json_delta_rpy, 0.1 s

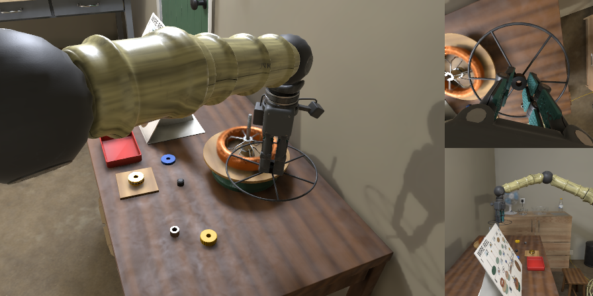R 898 -474 197, 1 0 -100, -84 -54 0, 27. Camera 360 -819 697, 59 54 -60, 70 -72 4

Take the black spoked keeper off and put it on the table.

{"arm": {"position": {"x": -5.6, "y": -7.5, "z": -20.3}, "rotation": {"roll": -0.4, "pitch": -0.2, "yaw": -0.8}, "grip": 0.16}}
